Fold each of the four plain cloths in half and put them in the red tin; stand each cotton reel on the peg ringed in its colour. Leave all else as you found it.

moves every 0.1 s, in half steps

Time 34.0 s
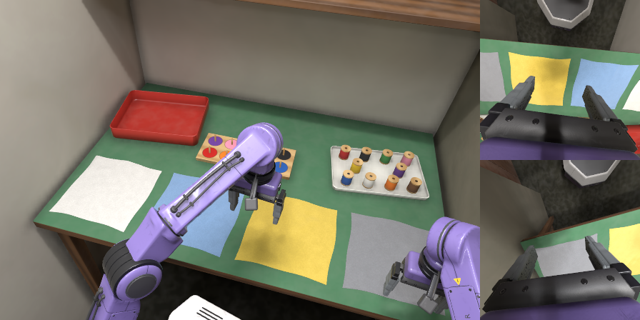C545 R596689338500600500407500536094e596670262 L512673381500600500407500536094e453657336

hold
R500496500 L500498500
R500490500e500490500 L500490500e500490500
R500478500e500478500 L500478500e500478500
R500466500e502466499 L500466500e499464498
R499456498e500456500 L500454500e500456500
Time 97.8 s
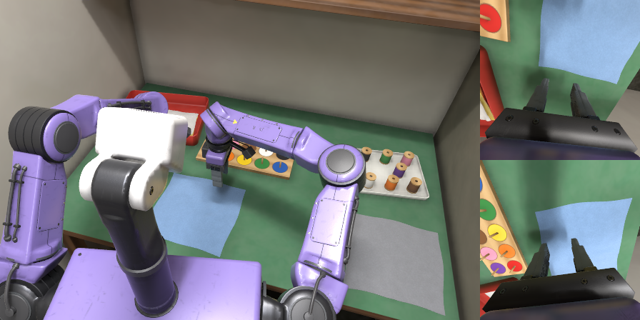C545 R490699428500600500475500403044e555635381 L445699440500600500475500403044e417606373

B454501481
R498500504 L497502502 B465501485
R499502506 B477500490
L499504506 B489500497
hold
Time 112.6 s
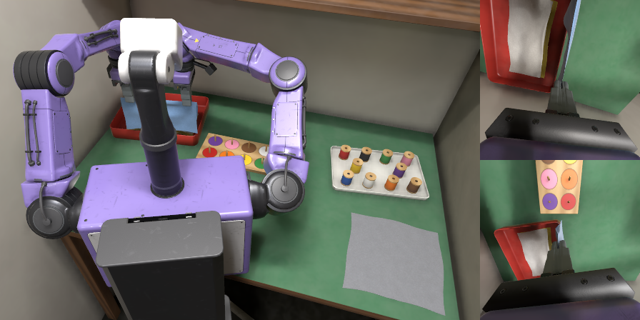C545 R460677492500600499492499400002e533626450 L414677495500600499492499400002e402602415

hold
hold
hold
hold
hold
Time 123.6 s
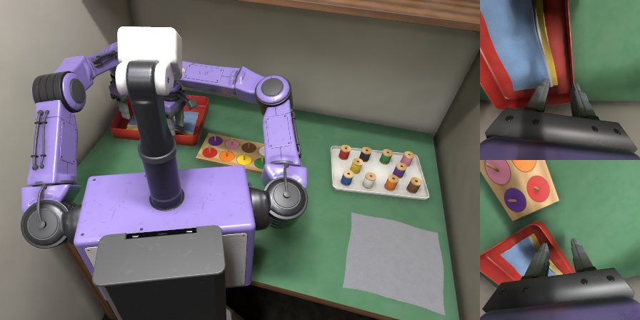C545 R450698483499600500456499410043e525638447 L408698503500600500457500410043e400621424

B442500499
B436500499
B432500500
B432500500
B435500501
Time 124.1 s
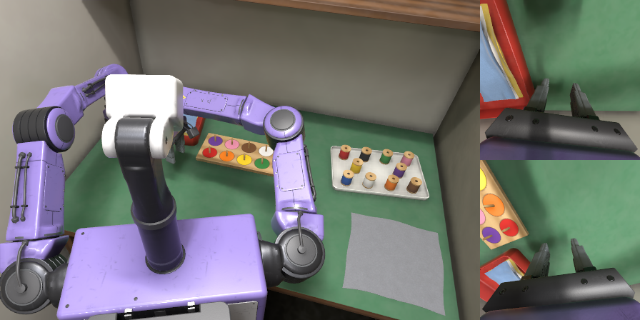C545 R454698450500600500456500410043e529638416 L412698470500600501457501410043e404621392

B441500501
R499502503 B448500501
B459500500
B472500500
B486500500
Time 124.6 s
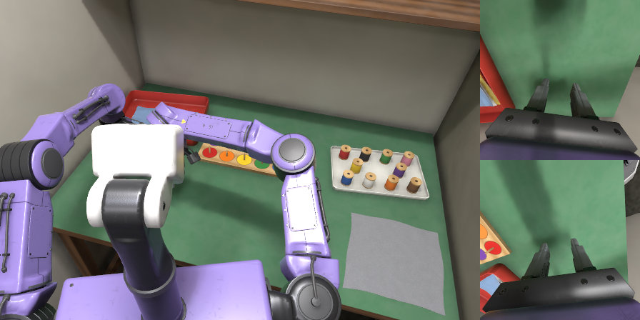C545 R457697428500600501456501410043e532638392 L415697448500600501457501410043e406621368

B496500498
B501500493
B502500484
B502500475
B503500467
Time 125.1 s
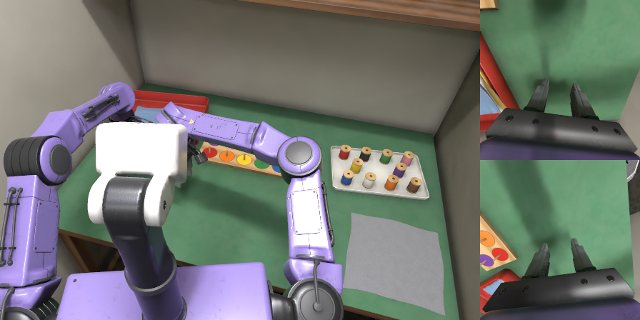C545 R463698429500600500451500413043e535638389 L423698452500600501452501412043e409621370

L504500499 B504500460
B504500452
R503500501 B504500445
L503498501 B505500438
R503498498 L503496498500502500500 B506500432
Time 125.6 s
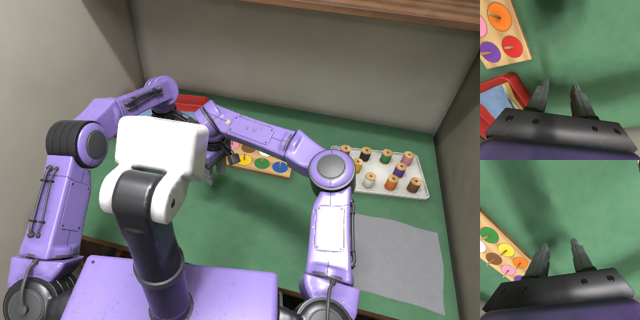C545 R488698432500600500436500423043e551638379 L453698461500600501437501423043e423621383

B506500427
B506500423
R502500499 L500500500 B506500419
B507500415
L502500499 B507499413
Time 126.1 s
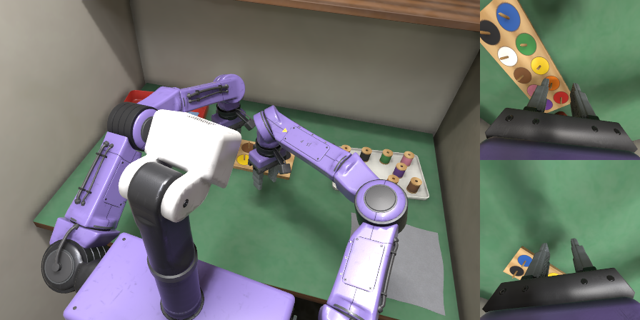C545 R526698426500600500417500444043e570638359 L500698464500600500417501444043e449621397

B507499411
L502500499 B507499411
B507499410
B507499411
B507499412
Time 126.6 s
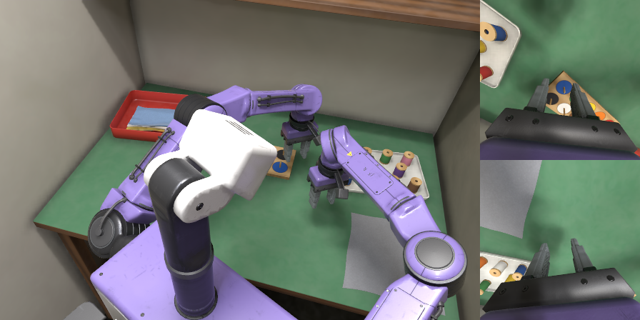C545 R563698407500600500404500473043e585638329 L551698452500600500404500473043e481621404

B507499415
B507499418
B506500422
B506500426
B506500431
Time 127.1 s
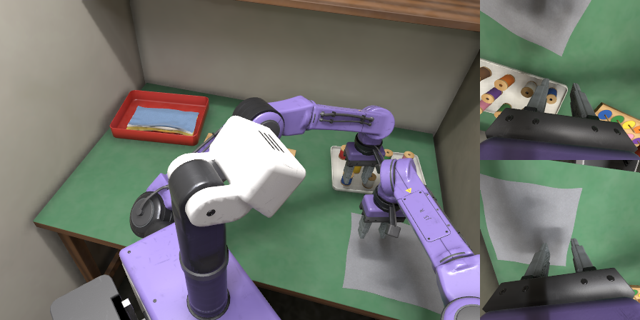C545 R591698382500600500400500500043e590638300 L591698428500600500400500500043e511621401

L498500501 B505500437
B504500443
R498500501 B504500450
B504500457
R499500503 L498498501 B503500465
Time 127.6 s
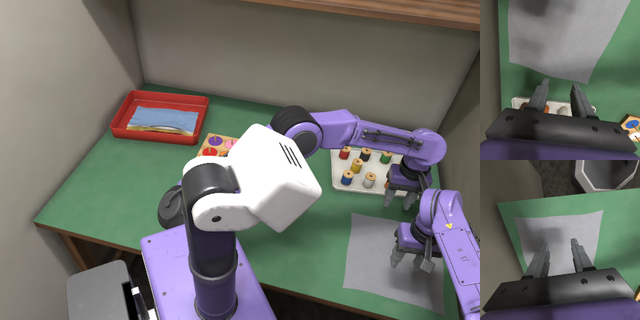C545 R604698362500600500402500518043e588638281 L613698407501600500402500518043e531621394

R499500503 B502500472
L497498502 B501500481
B501500489
R497498502 L498500504500498500500
hold
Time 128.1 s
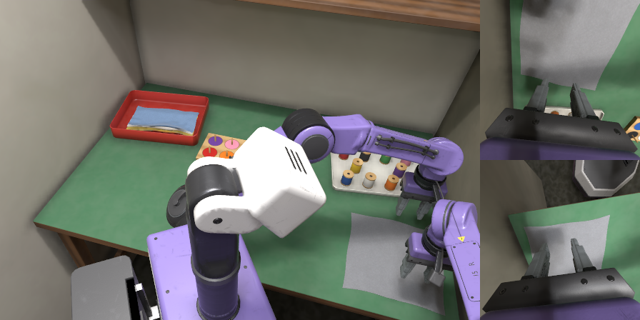C545 R607698356500600500403500523043e587638274 L617698401501600500403500523043e537621392

R499500503
hold
hold
R498506501 L500506500
R496514505 L499514503
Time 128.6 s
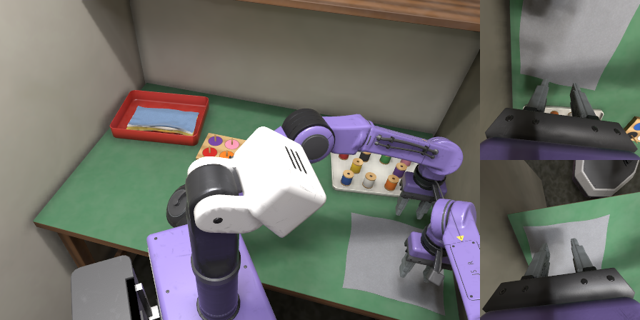C545 R607698356500600500403500523043e587638275 L617698401501600500403501522043e537621392

R494526509500502500500 L499528506500502500500
R492538513500504500500 L498540508500504500500
R491552515 L498554511500506500500
R489564517500504500500 L499564513500506500500
R491570515500506500500 L500570512500506500500
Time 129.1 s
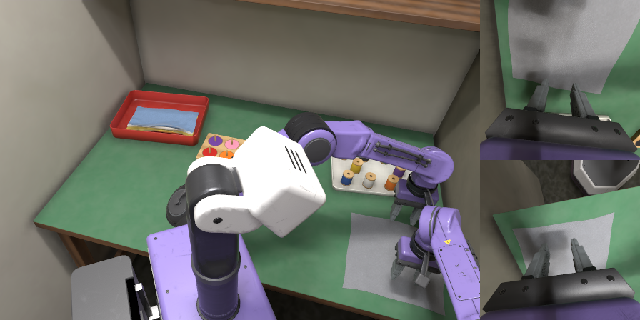C545 R605709360500600500403500526043e588643278 L617709403500600500403500525043e538625393

R490570511 L501570509500506500500
R494562506500504500500 L499562506
R498552504500504500500 L499550503500504500500
R498536501 L500534500
R498522501 L500522500
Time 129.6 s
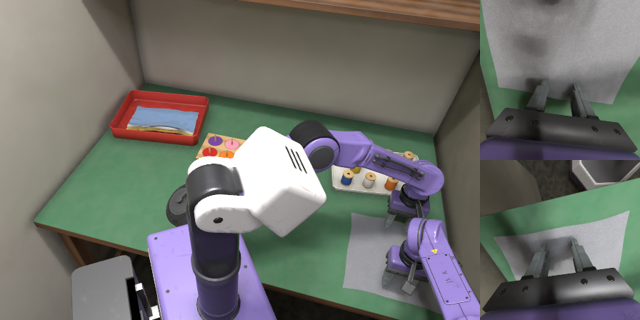C545 R604721361500600500404500529043e588650280 L617721404500600500404500528043e541631394

R498510501 L500510500
R500504500
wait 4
R500502500 L499502498
L500506500
R500504500 L500510500
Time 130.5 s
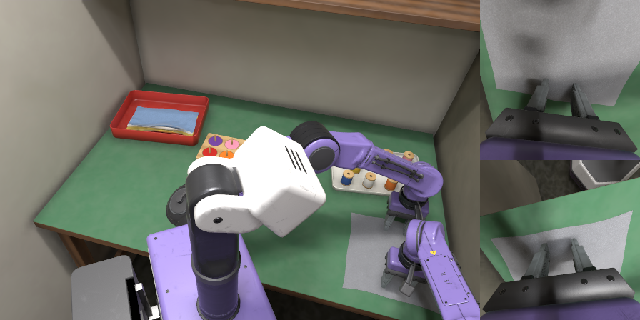C545 R604722361500600500404500529043e588651280 L617722404500600500404500529043e542631394

L500510500
L500508500
R500504500 L500510500
hold
L500508500
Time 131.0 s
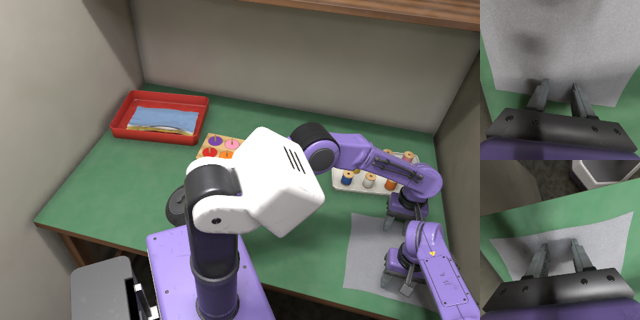C545 R604722361500600500404500529043e588651280 L617723404500600500404500529043e542632394

R500504500
R500504500500500500497 L500508500500502500497
R501506502
hold
hold
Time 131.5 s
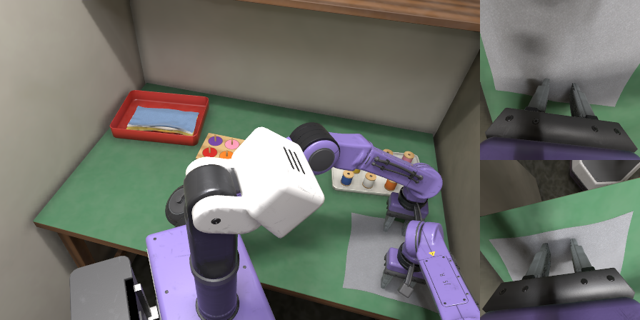C545 R604722361500600500404500529040e588651280 L617723404500600501404500529040e542632394

R503506501500500500496 L500508500498500501495
hold
R503506501500500500495 L502508499500500500495
hold
R500506500500500500495 L502508499500500500495
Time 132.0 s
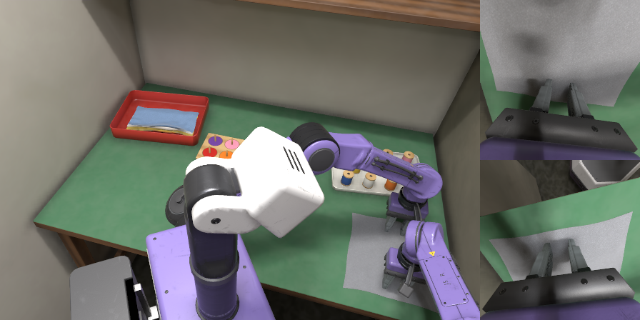C545 R604722361500600500404500529028e588651280 L617723404500600501404500529028e542632394

hold
R503506501500500500496 L500510500498498501495
L500508500
R503506501500500500495 L500508500500500500496
hold
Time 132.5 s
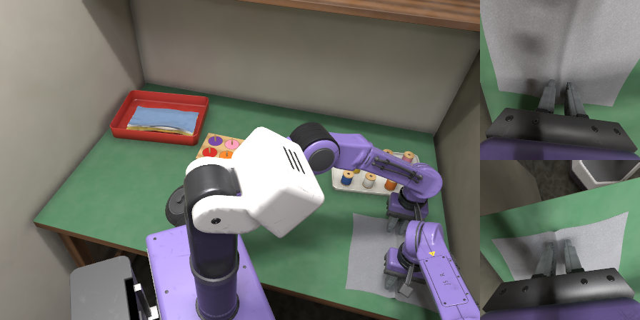C545 R604722361500600500404500529021e588651280 L617723404500600500404500529021e542632394

R502506499500500500495 L500510500500500500494
hold
R503506501500500500496 L503508501498500501496
hold
R503506501500500500496 L503508501500500500496
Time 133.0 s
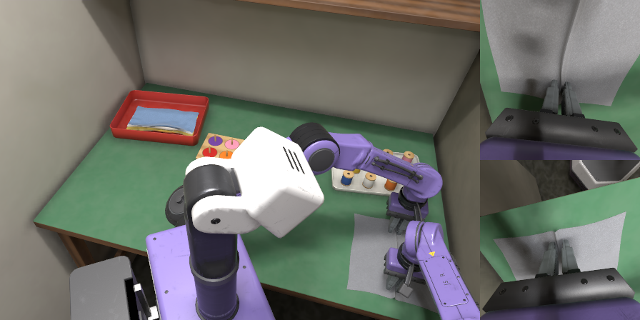C545 R604722361500600500404500529009e588651280 L617723404500600500404500529009e542632394

hold
L500510500500500500497
hold
L500510500498500501505
hold
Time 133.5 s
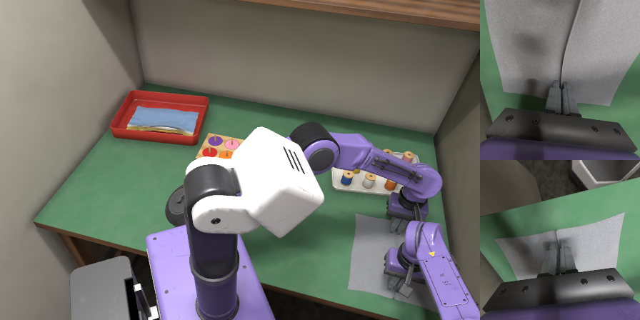C545 R604722361500600500404500529009e589651280 L617723404500600500404500529007e542632394

L500508500
hold
R502508499500500500497 L500510500500500500497
hold
R503506501 L500508500500500500505
R503506501498500501504
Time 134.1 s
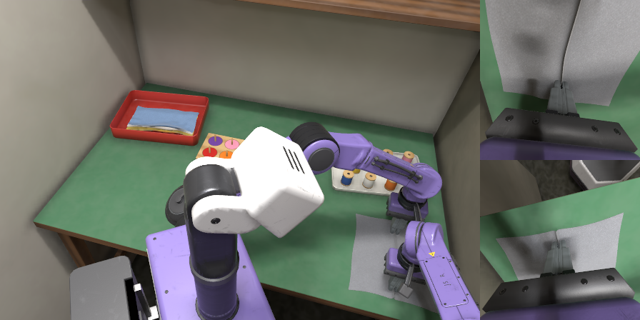C545 R604722361500600500404500529003e589651280 L617723404501600500404500529002e542632394

R501506502498500501495 L500508500498500501495
hold
hold
hold
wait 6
R500502500 L500504500
